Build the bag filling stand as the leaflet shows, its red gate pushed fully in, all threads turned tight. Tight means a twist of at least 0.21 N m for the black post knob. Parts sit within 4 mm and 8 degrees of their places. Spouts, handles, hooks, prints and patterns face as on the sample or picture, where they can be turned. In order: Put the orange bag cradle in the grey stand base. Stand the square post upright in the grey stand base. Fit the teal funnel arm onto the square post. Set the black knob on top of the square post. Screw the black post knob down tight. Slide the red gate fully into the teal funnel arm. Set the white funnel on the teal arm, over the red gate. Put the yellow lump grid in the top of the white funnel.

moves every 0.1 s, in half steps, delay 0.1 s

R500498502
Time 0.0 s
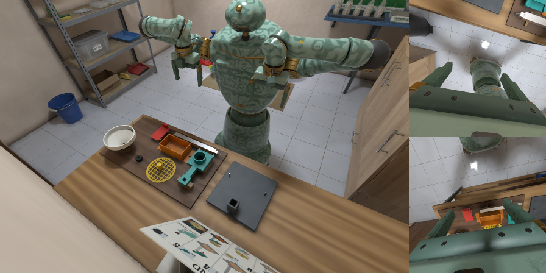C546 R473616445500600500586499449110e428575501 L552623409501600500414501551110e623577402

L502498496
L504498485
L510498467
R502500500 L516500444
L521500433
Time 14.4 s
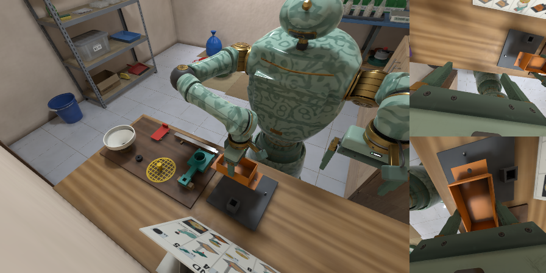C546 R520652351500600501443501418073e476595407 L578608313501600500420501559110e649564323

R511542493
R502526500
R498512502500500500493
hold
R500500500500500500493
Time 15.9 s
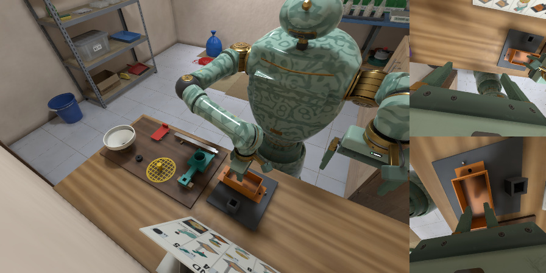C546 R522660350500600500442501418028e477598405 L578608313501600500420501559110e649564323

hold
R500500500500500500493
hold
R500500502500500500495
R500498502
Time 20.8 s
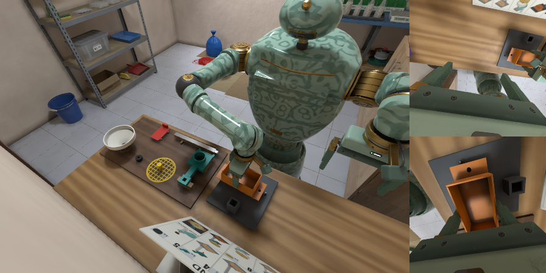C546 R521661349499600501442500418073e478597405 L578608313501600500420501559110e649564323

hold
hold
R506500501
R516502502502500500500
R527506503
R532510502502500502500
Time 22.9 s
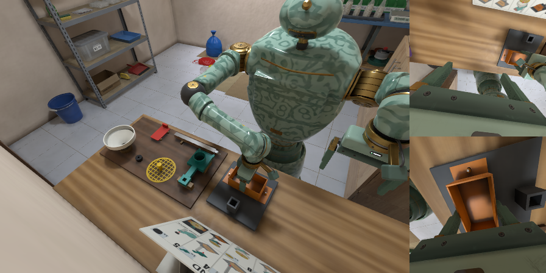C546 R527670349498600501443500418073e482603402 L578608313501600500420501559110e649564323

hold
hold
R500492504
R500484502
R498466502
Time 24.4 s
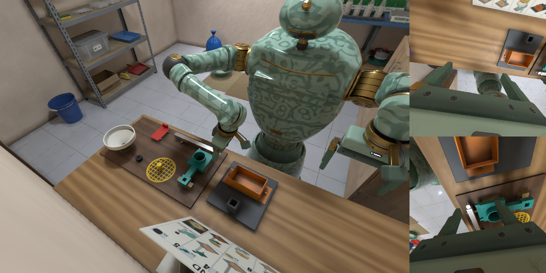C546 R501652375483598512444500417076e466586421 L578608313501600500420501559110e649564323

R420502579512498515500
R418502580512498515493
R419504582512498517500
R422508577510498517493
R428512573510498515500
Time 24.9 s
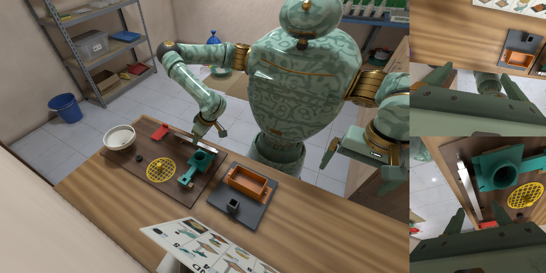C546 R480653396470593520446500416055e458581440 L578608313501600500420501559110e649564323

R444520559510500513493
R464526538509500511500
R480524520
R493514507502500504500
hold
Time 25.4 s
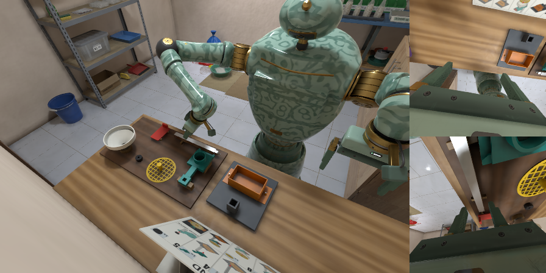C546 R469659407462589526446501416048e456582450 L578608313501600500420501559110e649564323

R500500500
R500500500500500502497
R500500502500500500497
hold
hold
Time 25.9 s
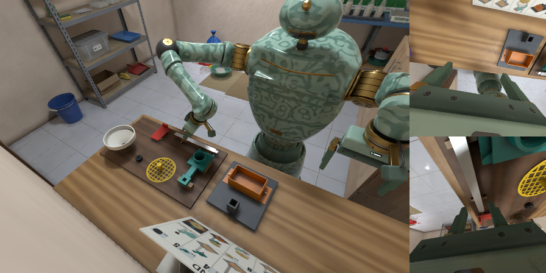C546 R469659407461588526446501416048e456582449 L578608313501600500420501559110e649564323

hold
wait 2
R500506500
R502518500
R502534500498498502500
R502546500
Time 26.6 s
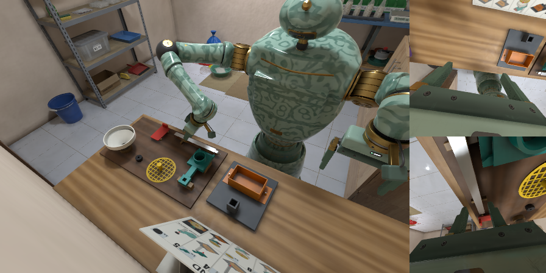C546 R469662407461588526446501416045e456583449 L578608313501600500420501559110e649564323

R502550500
R500548500
R500536500
R500524500
hold
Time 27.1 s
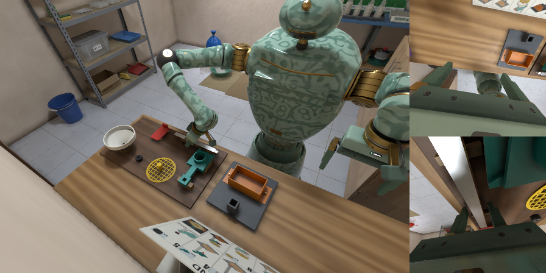C546 R469674407460588525446500416045e455590445 L578608313501600500420501559110e649564323

R502502502
hold
R500498502500500500492
hold
R500500500500500500492
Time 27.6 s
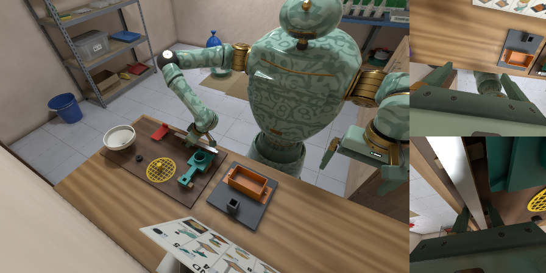C546 R469675407460588525446500416037e455591445 L578608313501600500420501559110e649564323

R500500500500500500492
R500498500500500500492
R500498502500500500492
R502500502500500500492
R502500500500500500492
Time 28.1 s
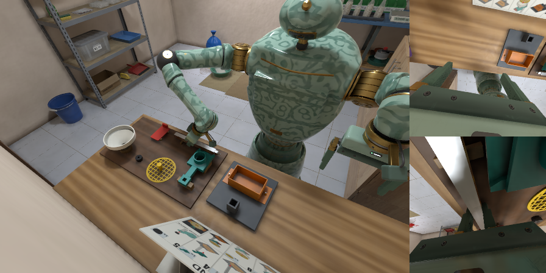C546 R469675407460588525446500416020e455591445 L578608313501600500420501559110e649564323

hold
hold
R500500500500500500492
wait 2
R500490500
R500476500e497492512
R500452502
R502430500
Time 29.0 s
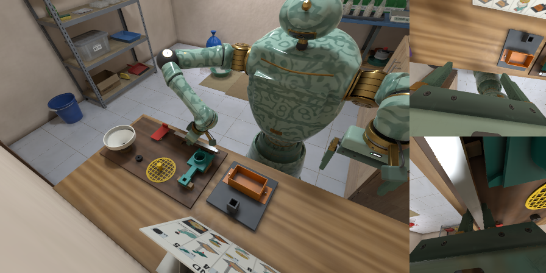C546 R469672407460588525446500416020e455590446 L578608313501600500420501559110e649564323

R505410493498502496500
R509402487495502491500
R517408474490500483500
R524420463485500478500
R527446455483502474500
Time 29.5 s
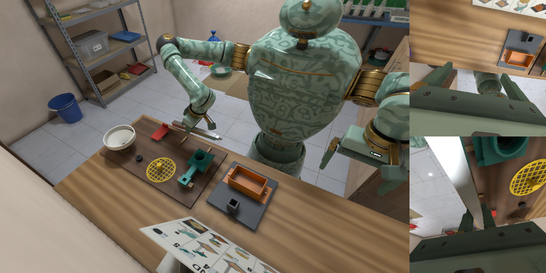C546 R472649403469593520446500416020e456579452 L578608313501600500420501559110e649564323

R529468450481502470500
R530482448478500468500
R531486450478500468500
R531488450478502468500
R530488448478502468500
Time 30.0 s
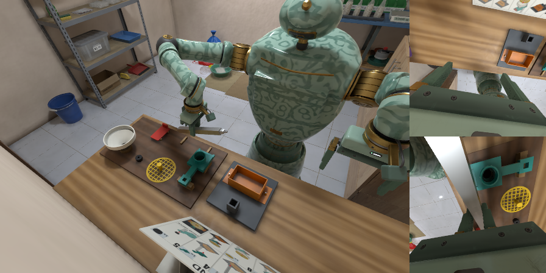C546 R480641390496600502445499416020e455581455 L578608313501600500420501559110e649564323

R530488448479502470500
R531488450481500470500
R533486450480500468500
R530486448478502468500
R530486448478502468500
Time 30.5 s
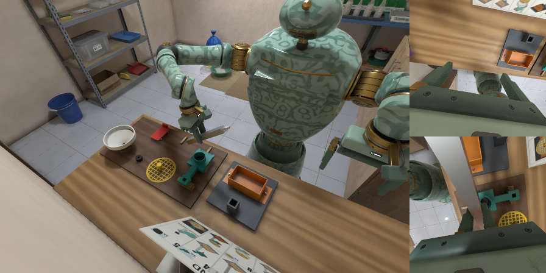C546 R488638376523596484445499417020e454588454 L578608313501600500420501559110e649564323

R531484450478502468500
R533484450478502468500
R531484450478502468500
R529484452478500468500
R529486452478500468500
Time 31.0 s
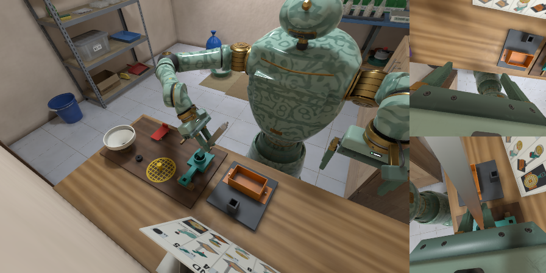C546 R495634362548581466443499418020e454596451 L578608313501600500420501559110e649564323

R527490455478502468500
R524496461480502468500
R519502470481502470500
R515508476481502474500
R511512487486502479500
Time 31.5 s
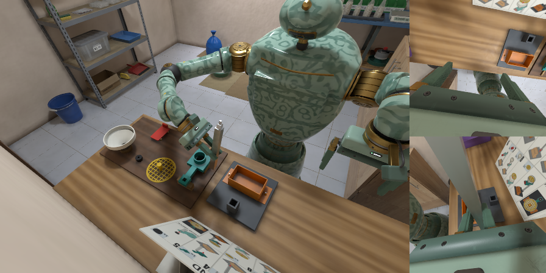C546 R501632352567557453443500418020e455608449 L578608313501600500420501559110e649564323

R506514495490500485500
R502508500495500491500
R502502500
hold
hold
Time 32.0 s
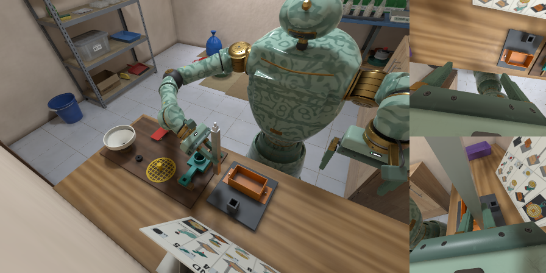C546 R502635350572547449442500418020e455615450 L578608313501600500420501559110e649564323

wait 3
R502496502
hold
hold
R500498502
hold
hold
R505498493
R512502481e504496479
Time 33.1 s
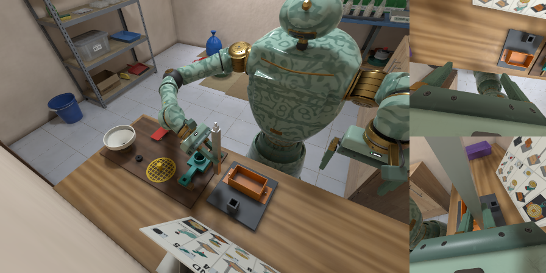C546 R502635350572547449442500418020e455615450 L578608313501600500420501559110e649564323

R520504462
R528506443
R535510432
R538510427498500500500
R536510429
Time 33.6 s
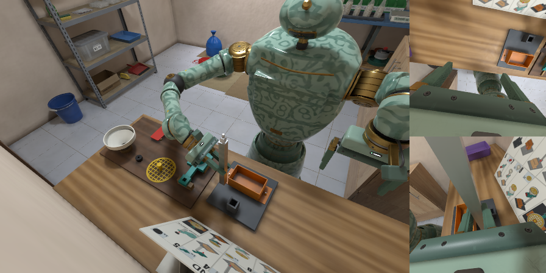C546 R508637339572547450443500418020e459615438 L578608313501600500420501559110e649564323

R531512438
R521516457
R510516479
R503514494
R502514500
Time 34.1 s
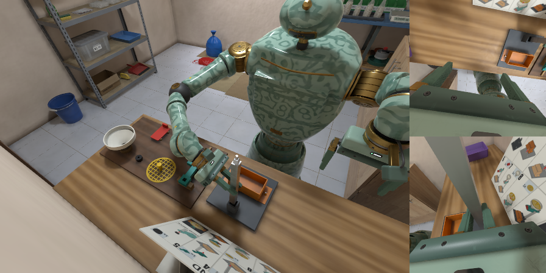C546 R515641325572547449443500418020e465618424 L578608313501600500420501559110e649564323

R500520502
R500526502
R500528502
R500528502
R500528502
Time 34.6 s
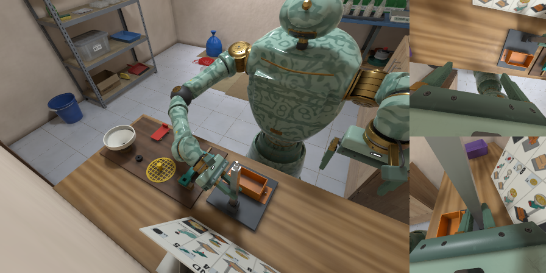C546 R515648325572547449443500418020e466621424 L578608313501600500420501559110e649564323

R500526500
R500522500
R500514502
R500506502
hold
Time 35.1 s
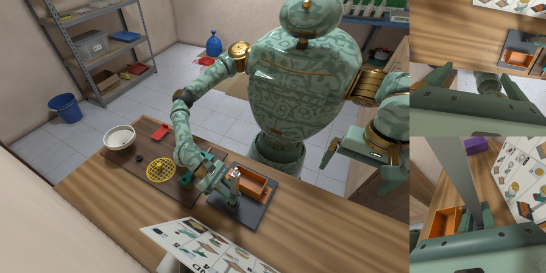C546 R515654325572547449443500418020e468624424 L578608313501600500420501559110e649564323

hold
hold
R500502502500500500522
hold
hold
hold
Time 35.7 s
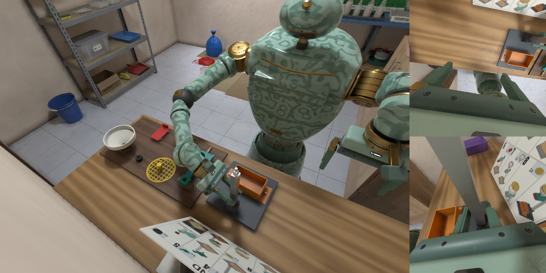C546 R515655325572547449443500418042e468625424 L578608313501600500420501559110e649564323

R498494502
R491488507
R476476517502502502500
R461464529506506501500
R455466531512514503500
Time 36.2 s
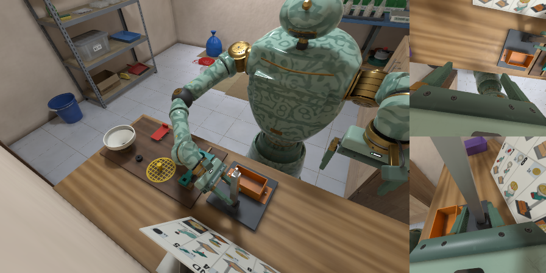C546 R512652326572548449442500418042e466623426 L578608313501600500420501559110e649564323

R461484529519522504500
R468498522523526505500
R472506519525528505500
R472506519525530505508
R472506521525530505500e486456516
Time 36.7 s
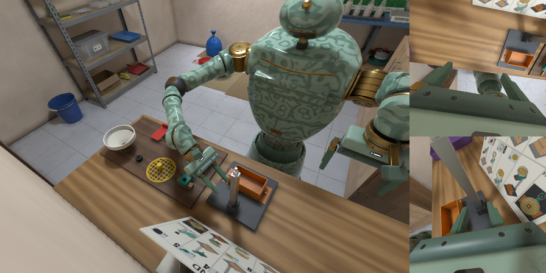C546 R502649333559559445427510432042e460615435 L578608313501600500420501559110e649564323

R474506521525528505500e489456511
R474506521525528505500e493462507
R472504521527530505500e495466507
R472504521527530507500
R472506523525528507500
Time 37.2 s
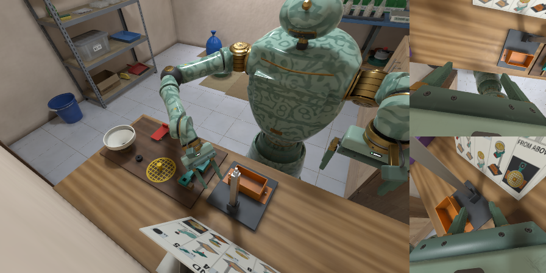C546 R495651338542573446411520458050e457605438 L578608313501600500420501559110e649564323

R474506523525528505500
R474506523525528505500
R474504523525528505500
R472504523525530505500
R472504523525530507500
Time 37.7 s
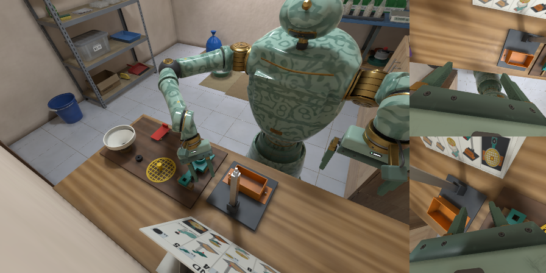C546 R488652344525586456403522488050e457597438 L578608313501600500420501559110e649564323

R474504523527528507500
R475504525525528505500
R475504525525528505500
R475504525525528505500
R475504525525530505500
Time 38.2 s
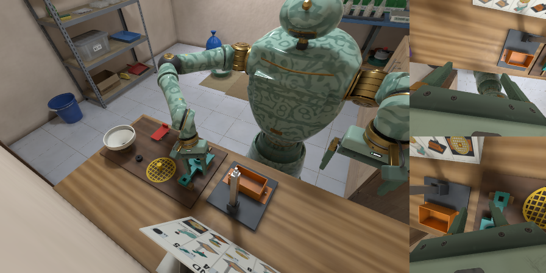C546 R480653351511596472403516519050e458591435 L578608313501600500420501559110e649564323

R475502525525530507500
R477502527525528505500
R479502525523526505500
R482500520519520504500
R487500513514514502500
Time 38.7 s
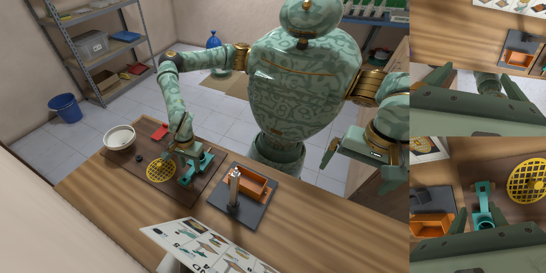C546 R474655357502600493412505546050e460587431 L578608313501600500420501559110e649564323

R493500509508510503500
hold
hold
R502498502502500500500
hold
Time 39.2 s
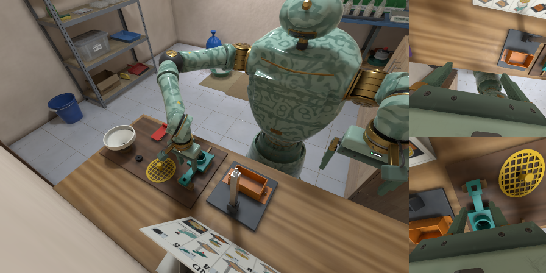C546 R472655359500600499415500553050e461586429 L578608313501600500420501559110e649564323

hold
hold
R500508500
R500518500
R502534502
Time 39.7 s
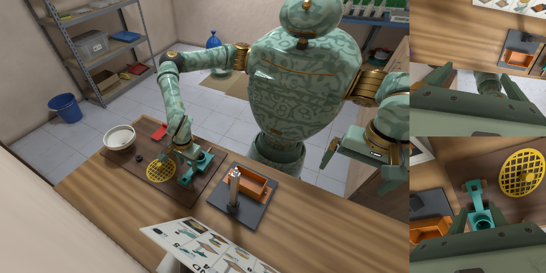C546 R472656359500600501416500554050e462586429 L578608313501600500420501559110e649564323

R502546502
R502552502
R502548500
R502536500
R500522502
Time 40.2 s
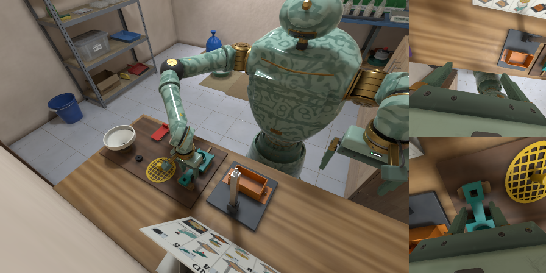C546 R472668359500600501416499553050e461593427 L578608313501600500420501559110e649564323

R500510502
hold
hold
R500498500500500498492
hold
R500498502500500500492
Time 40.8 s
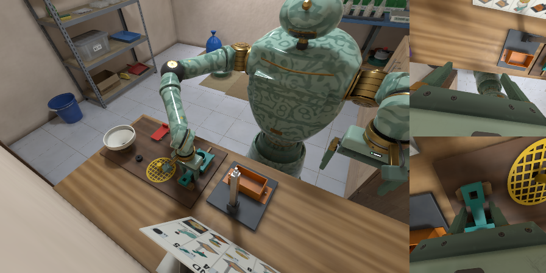C546 R472670359500600500415500553045e461594427 L578608313501600500420501559110e649564323

R500498502498500500492
R500498500498500500492
R502498500500500500492
R502498500500500500492
R500500502500500500492
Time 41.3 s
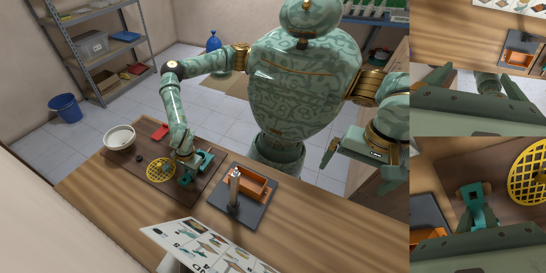C546 R472670359500600500416500553026e461595428 L578608313501600500420501559110e649564323

R500500502
hold
R500500500500500500492
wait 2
R502488502
R502472502
R504446500
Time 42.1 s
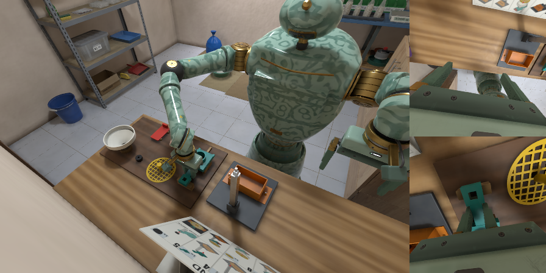C546 R472669360500600500416500554023e461594428 L578608313501600500420501559110e649564323

R509424495
R525408487500502500500
R542404477
R555404472502502500500
R561410467e538446461
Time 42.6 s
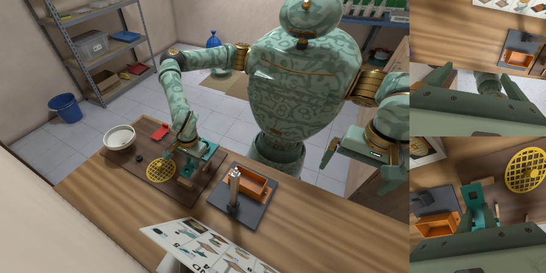C546 R479647356500600500416501554023e463584427 L578608313501600500420501559110e649564323

R563410467500502500500e542446461
R563410467500502500500
R563410467500502500500
R561414467500502500500
R559418469500502500500
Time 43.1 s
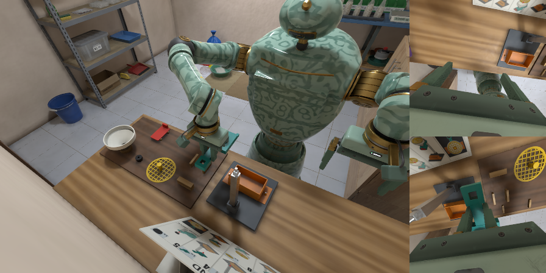C546 R495624346500600500417500556023e475570417 L578608313501600500420501559110e649564323

R553424472500502500500
R540442479500502500500
R528460485
R513480492
R506492497
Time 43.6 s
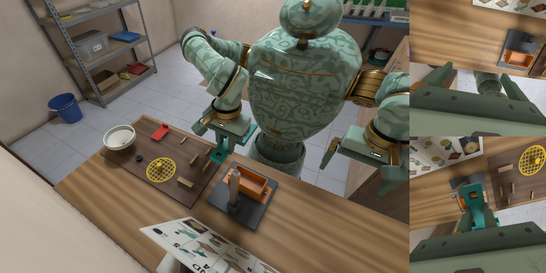C546 R506608340500600500418500557023e487561410 L578608313501600500420501559110e649564323

hold
hold
R500498502
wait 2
R506498499
R513500494
R529504487
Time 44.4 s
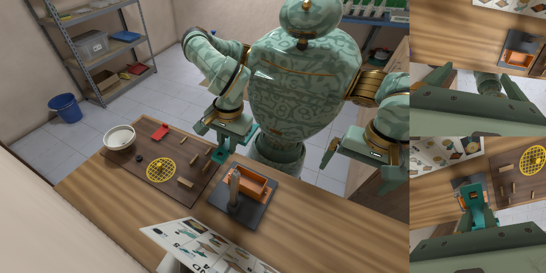C546 R507608340500600500418500557023e488561409 L578608313501600500420501559110e649564323

R538506482
R542510481
R540514481
R527514489
R511512495498500498500
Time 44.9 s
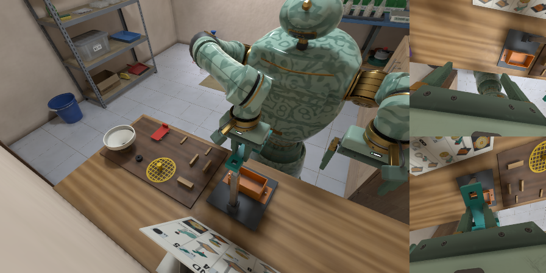C546 R517611334500600500418500557023e494563403 L578608313501600500420501559110e649564323

R502512500
R500514502
R500518502
R502522502
R500522502
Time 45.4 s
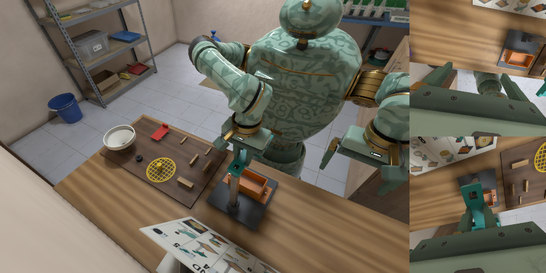C546 R517616334501600499418501557023e493565403 L578608313501600500420501559110e649564323

R500522502
R500520502
R500514502
R500506502
hold
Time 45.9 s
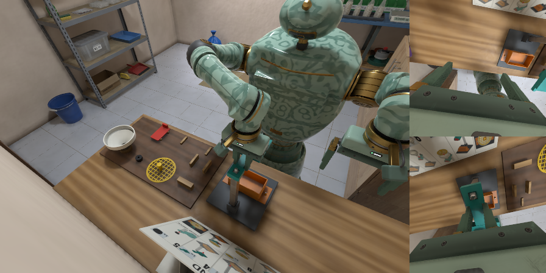C546 R517620334500600499418501557023e492568402 L578608313501600500420501559110e649564323

hold
R502506502502500500521
hold
hold
hold
R500496502
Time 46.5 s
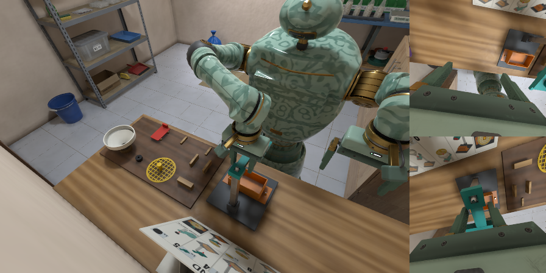C546 R517621334500600499418501557044e492568402 L578608313501600500420501559110e649564323

R500488502
R498476502500502500500
R491456505500504500500
R477444513500508500500
R447454528500520500500
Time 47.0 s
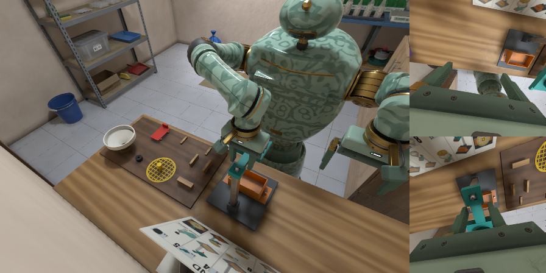C546 R516614335500600499419501559044e492564404 L578608313501600500420501559110e649564323

R420476539500530500500
R407494547500534500500
R405504547500536500506
R407518547500536500500
R411530546502536500500
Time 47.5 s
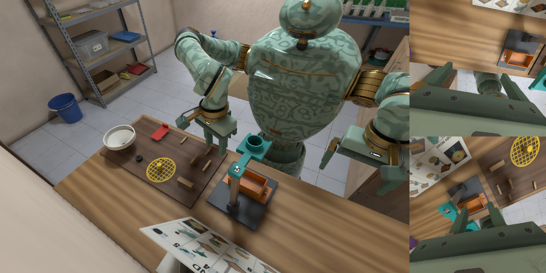C546 R496611344501600499437501577051e480563415 L578608313501600500420501559110e649564323

R414538544502536500500
R416546542502536502500
R418552541500536502500
R420556541500536500500
R422560539500534500500
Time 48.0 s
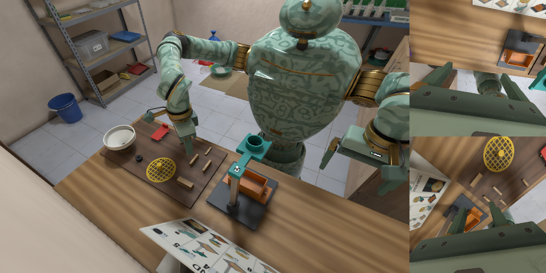C546 R473622356500600499466501594050e467569428 L578608313501600500420501559110e649564323

R424560539500534502500
R424560539500534502500
R424560539500534500500
R422560539500536500500
R422558539500536500500
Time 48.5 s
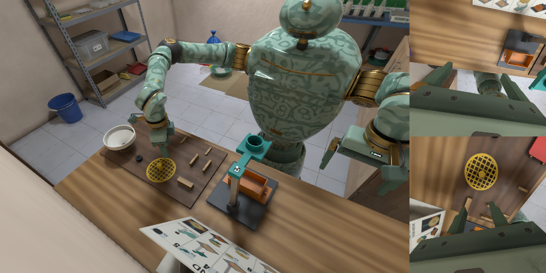C546 R452638366500600499497501600050e459579438 L578608313501600500420501559110e649564323

R420556539500536500500
R418552539500536500500
R416548542500534502500
R416542542500534502500
R418534541500534500500
